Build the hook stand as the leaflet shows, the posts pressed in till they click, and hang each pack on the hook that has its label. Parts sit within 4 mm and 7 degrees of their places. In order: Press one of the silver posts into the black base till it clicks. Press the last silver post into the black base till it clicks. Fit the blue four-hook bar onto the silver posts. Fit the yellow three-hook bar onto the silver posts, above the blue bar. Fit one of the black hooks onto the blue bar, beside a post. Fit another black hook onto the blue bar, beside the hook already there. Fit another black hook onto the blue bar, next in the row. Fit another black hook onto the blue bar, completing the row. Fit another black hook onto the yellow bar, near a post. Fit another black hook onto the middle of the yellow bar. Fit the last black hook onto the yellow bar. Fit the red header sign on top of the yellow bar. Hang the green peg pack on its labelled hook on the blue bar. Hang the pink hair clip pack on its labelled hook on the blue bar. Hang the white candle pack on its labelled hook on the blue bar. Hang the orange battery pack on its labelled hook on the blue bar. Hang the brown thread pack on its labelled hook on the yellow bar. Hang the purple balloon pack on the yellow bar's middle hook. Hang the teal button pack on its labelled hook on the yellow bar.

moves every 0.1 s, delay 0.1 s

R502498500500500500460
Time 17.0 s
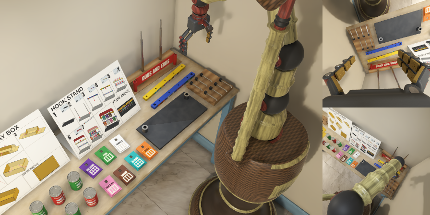C551 R542786572500600500416500445132e594659501

R498498497501499501460
R493497492502497502460
R488496485503494503500
R483495480505492504500
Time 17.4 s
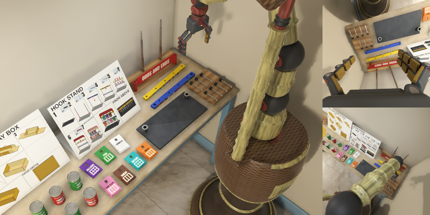C551 R539785569498600502419500441127e595659498

R478495476506491505460
R475494473506490506460
R476494475505490506460
R479495479505491506460
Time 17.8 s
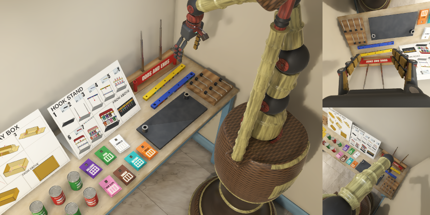C551 R529784559490599510428500430093e598657490

R484496484504493505460
R490497488502495503460
R495497493501497502463
hold
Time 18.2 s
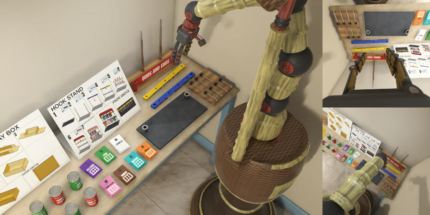C551 R523783554485598514434501425056e600657486

hold
hold
hold
hold
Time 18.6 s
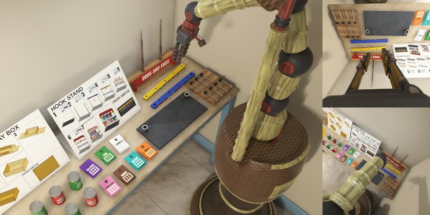C551 R523783554484598514434500425038e600657486

hold
R503497499
hold
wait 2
R501498500
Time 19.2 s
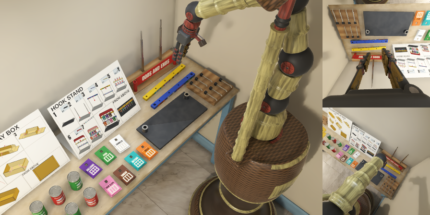C551 R524782553484598514434500425038e600656486

B499500500
B492504500
B480510500
B469516500
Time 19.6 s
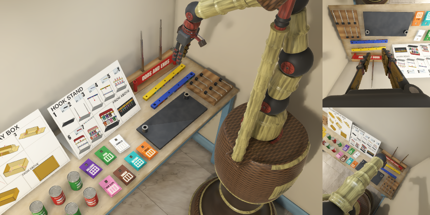C551 R524783552485598513434500425038e600656485

B464518500
B468516500
B479511500
hold
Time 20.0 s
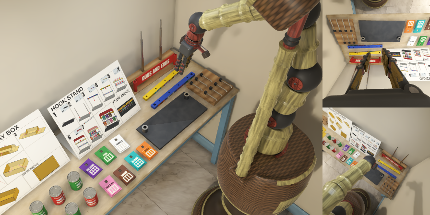C551 R526781533484598515434501425038e602656468

hold
hold
hold
hold
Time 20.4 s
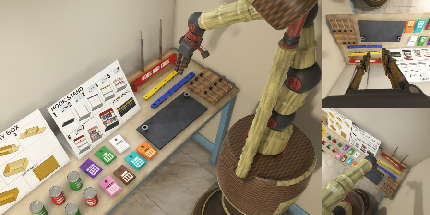C551 R525783536485598513434500425038e602657468

hold
hold
hold
R501499501
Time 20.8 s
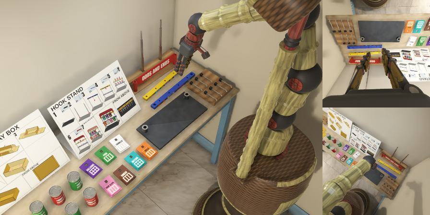C551 R525782535484598514434500425038e602656467

hold
hold
hold
hold
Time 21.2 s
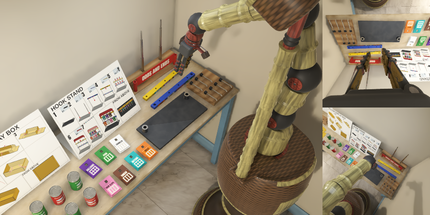C551 R525782535484598514434500425038e602656468

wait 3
R502500499
R502503499e498505502
R502509500e498512501
R502515500e498518501
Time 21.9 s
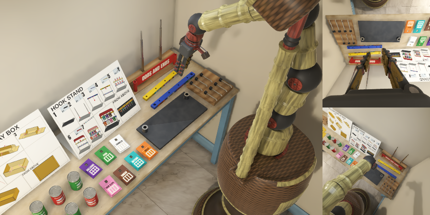C551 R525784535484598514434500425038e602659468

R501520500e498521502
R501523500e496522503
R502525499e496522504
R502522499e497521502
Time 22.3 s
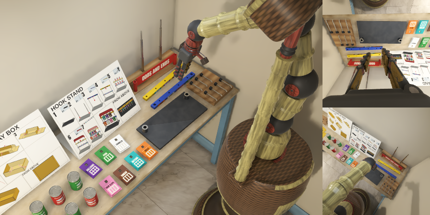C551 R525793535484598514434500425038e601668468

R502520499e498521502
R501517500e499521501
R501518500e498522501
R501519500e498522501
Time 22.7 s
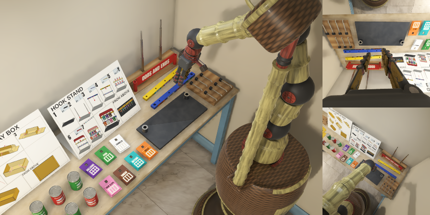C551 R525803535484598514434500425038e602677468

R502521500e498522502
R502520500e498522502
R502520499e498522502
R501518499e499521501
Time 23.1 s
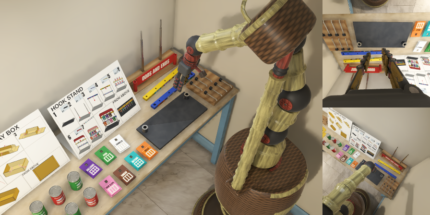C551 R526812535485598514434500425038e601686468

R501519499e498521502
R501519500e498521502
R502519500e498521502
R502518500e499521501
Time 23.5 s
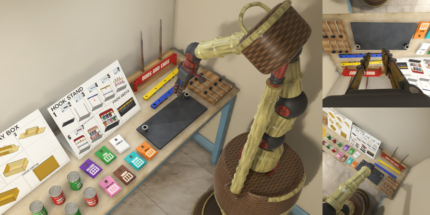C551 R525821535485598514434500425038e601695468

R502518500e499521501
R501518500e498521501
R501515500e499520500
R501510499e501517499
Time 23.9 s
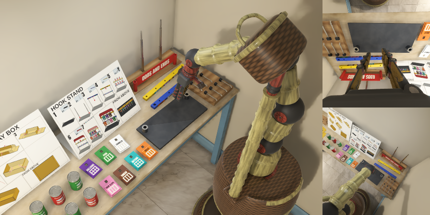C551 R526829535484598514434500425038e602703468

R501504499e500510500
R501500500
hold
hold
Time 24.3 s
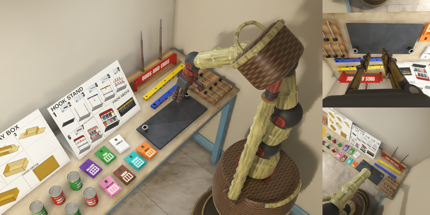C551 R525831535484598514434500425038e602706467

hold
R500498509501500501500
R498497519502500502500
R495495531502501503500
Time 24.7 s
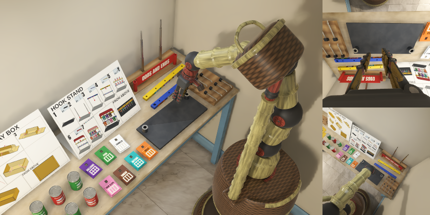C551 R525831537484598515434500425038e601706469

R493494539503501503500
R492493547504501503500
R491493550504501504500
R491492552504501505500
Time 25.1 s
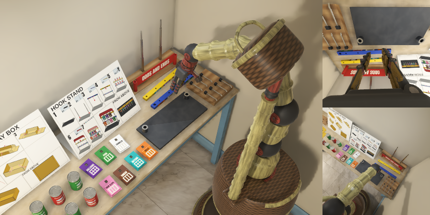C551 R521829555480596518433500426038e596708478

R491492552505501505500
R491492552505501504500
R491492552505501504500
R491492553505501505500
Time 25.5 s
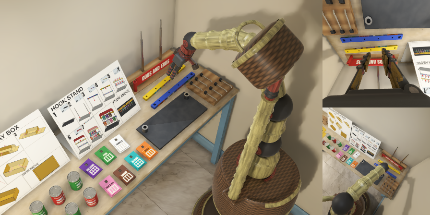C551 R518827574475594523432500427038e592711486

R491492553505501505500
R491491552505501505500
R490491552505501505500
R490492552505501505500
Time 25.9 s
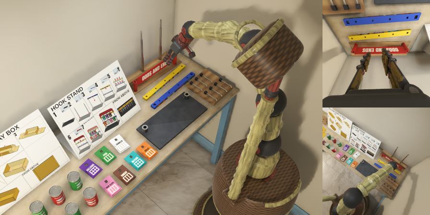C551 R513824597469591528431499427038e587715498

R491492551505501504500
R492492545505500504500
R493493537504500504500
R496494527503501503500
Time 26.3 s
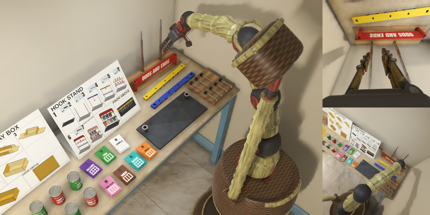C551 R508822620464587534431500428038e583723512

R497495518503501502500
R498496509
hold
hold
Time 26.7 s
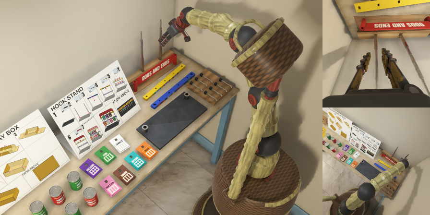C551 R507821627462585537430500428038e582725515

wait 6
R501498499
hold
hold
R498504502
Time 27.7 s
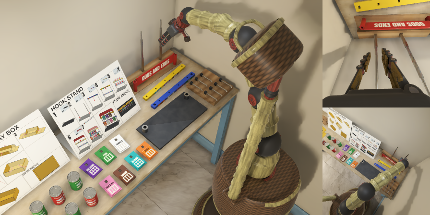C551 R507821627462585537430500428038e582725515

R494510506
R492516508
R491516509
R492517508
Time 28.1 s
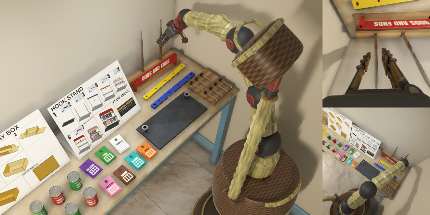C551 R503827630462585537430500428038e579730519

R493515508
R495513505
R496508503
R499503501
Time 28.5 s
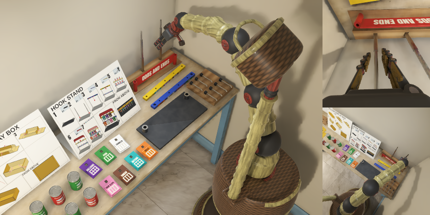C551 R500833633462585537430500428038e576734523

hold
hold
hold
R501498500500500500462
hold
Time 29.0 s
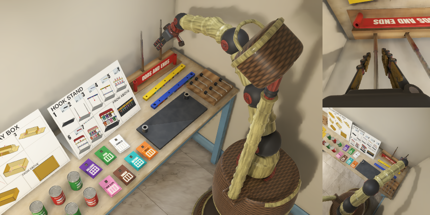C551 R500834633462585537430500428038e576734523

hold
hold
hold
hold
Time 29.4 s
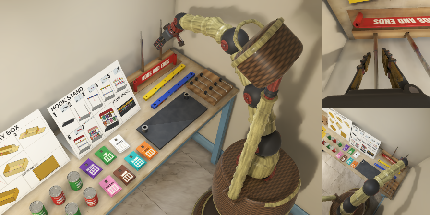C551 R500834633462585537430500428031e576734523

hold
hold
hold
hold
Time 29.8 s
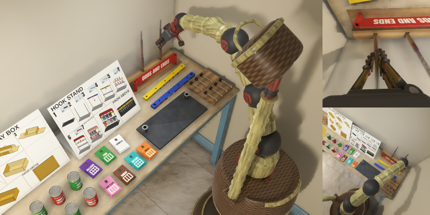C551 R500834633462585537430500428011e576734523

hold
hold
R501497499
R501489499
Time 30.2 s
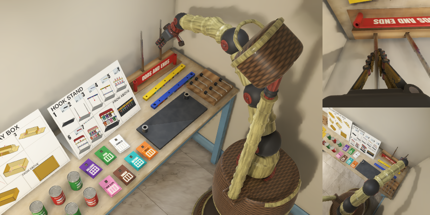C551 R500834633462585537430500428011e576734523

R501478499
R502468497
R503464493
R504460482
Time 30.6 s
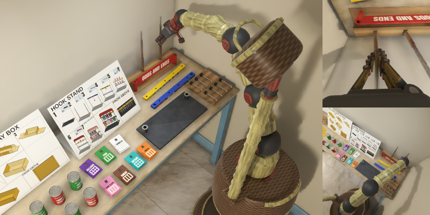C551 R500826633462585537430500428011e577731521

R505458473
R510459464
R515466459
R520475455
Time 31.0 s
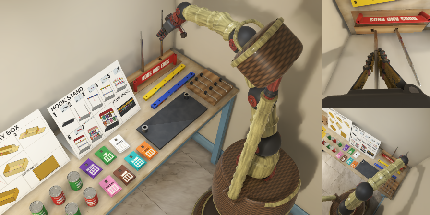C551 R503808621462585538430501429011e584719506

R523483453
R525490452
R527495452
R529502452
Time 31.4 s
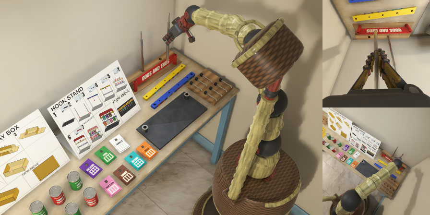C551 R513802601462584538430500429011e595710488

R529508454
R530514455
R530518457
R530519458
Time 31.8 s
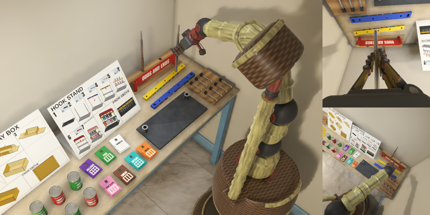C551 R525806581462584538430500429011e605706472

R529519459
R525521465
R519522474
R511521486
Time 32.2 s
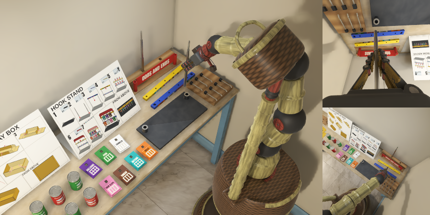C551 R536815565462584538430500428011e611706461

R505516494e496500505
R502508498e496499506
Re497499503
R502498499
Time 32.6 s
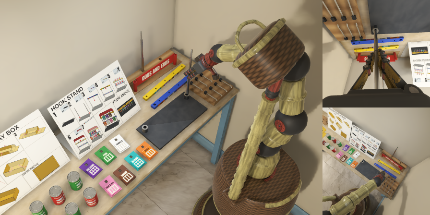C551 R537822563462585537430500428011e610706462

hold
hold
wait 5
R500499500
R499499501499500501500
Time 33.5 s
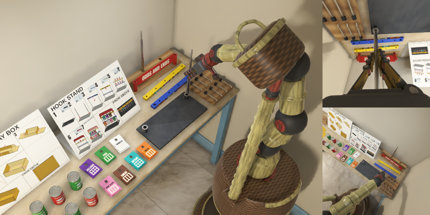C551 R537822563462585537430500428011e610706463

R499500502
R501501501
R501502500
R501501499
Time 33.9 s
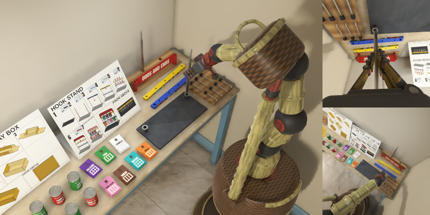C551 R537823563462585536430499428011e610706464

R501501499
R502502500
R502502500
R501502500
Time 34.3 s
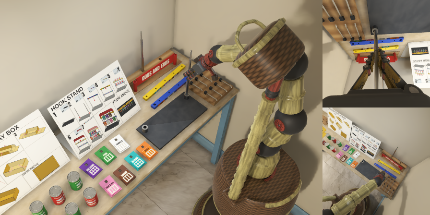C551 R537824563462585536430499428011e609706464

R501504499
R501506499
R501498500
hold
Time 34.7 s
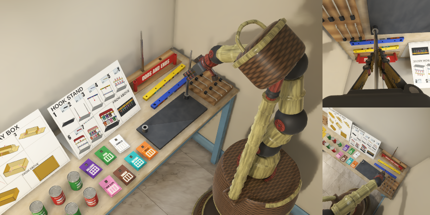C551 R537824563461585537430499428010e609706464

hold
hold
hold
hold
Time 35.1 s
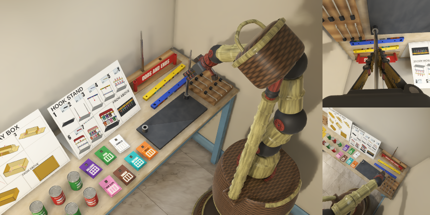C551 R537824563462585536430499428011e609706464

R502493499
R503489499
R503490499
hold
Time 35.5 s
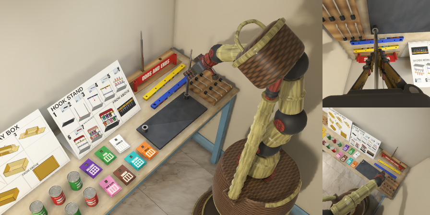C551 R537822563462585536430499428011e610706463

hold
hold
R501498499
hold
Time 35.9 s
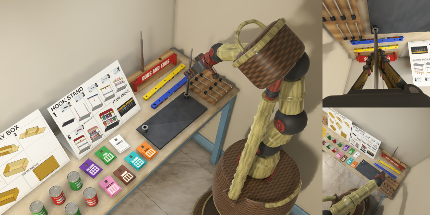C551 R537821563462585536430499428011e610706463

hold
R501498500
hold
hold
R501498500
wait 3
